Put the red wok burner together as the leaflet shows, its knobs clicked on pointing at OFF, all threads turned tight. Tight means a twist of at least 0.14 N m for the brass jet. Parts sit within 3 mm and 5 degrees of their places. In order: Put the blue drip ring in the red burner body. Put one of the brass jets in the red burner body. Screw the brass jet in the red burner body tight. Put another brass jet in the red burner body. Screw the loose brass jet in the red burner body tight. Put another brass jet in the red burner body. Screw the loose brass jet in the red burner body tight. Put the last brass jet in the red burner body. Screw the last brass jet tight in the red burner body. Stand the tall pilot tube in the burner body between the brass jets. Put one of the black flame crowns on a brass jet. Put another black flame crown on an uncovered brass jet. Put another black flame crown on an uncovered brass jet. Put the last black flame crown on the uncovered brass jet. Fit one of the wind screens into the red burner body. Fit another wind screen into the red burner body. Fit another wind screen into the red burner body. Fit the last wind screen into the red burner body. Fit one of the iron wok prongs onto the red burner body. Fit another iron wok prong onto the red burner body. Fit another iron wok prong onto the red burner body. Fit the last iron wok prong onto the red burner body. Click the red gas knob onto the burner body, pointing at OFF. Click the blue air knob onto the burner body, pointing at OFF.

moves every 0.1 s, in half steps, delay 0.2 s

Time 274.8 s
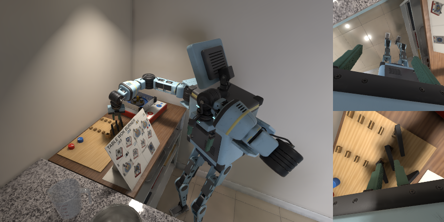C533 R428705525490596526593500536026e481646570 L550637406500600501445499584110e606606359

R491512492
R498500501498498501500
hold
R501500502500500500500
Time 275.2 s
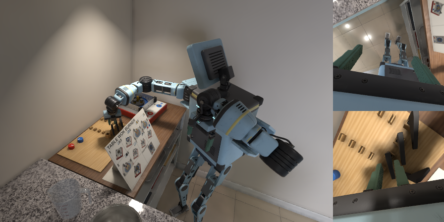C533 R425709521488596527592500540026e479647565 L550637406500600501445499584110e606606359

R500508500
R500528500500502500500
R500544503500502497500
R501548504500502497500
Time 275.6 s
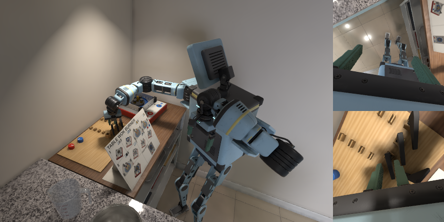C533 R425711521488595527592500540026e479648565 L550637406500600501445499584110e606606359

R501544502
R502536499
R500526500
R500514500
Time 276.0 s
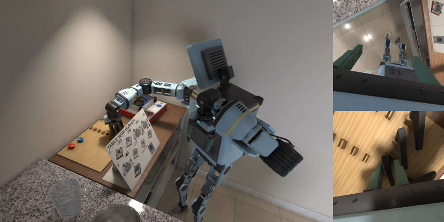C533 R425721521490596527592499539026e479652563 L550637406500600501445499584110e606606359

hold
hold
R500500500500500500475
hold
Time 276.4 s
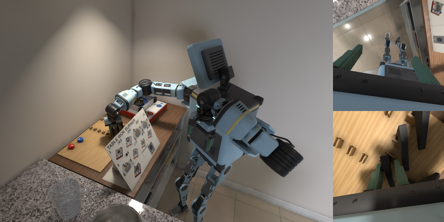C533 R425723521489596527592499539026e479653563 L550637406500600501445499584110e606606359

hold
hold
R501498502
R501480502
R501454502
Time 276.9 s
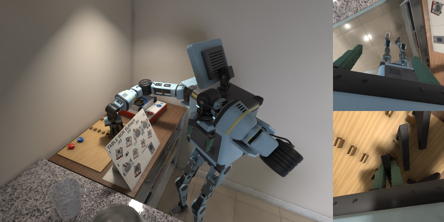C533 R425723521489596527592500539012e479653563 L550637406500600501445499584110e606606359

R501442502
R501444502
R503436513
R505422533500502500500e512466532
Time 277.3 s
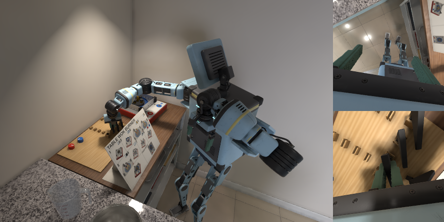C533 R425714521489596527592499539012e480649565 L550637406500600501445499584110e606606359

R511430567
R519452598500502500500
R521472616499504498500
R521480619
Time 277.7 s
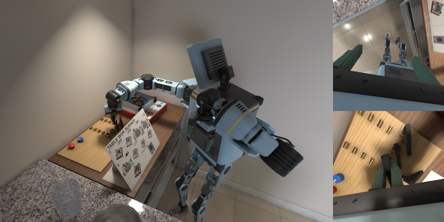C533 R427699532489596527592499538012e485644577 L550637406500600501445499584110e606606359

R521484622500502500500
R521486622500502500500
R523484621500504500500
R523484621
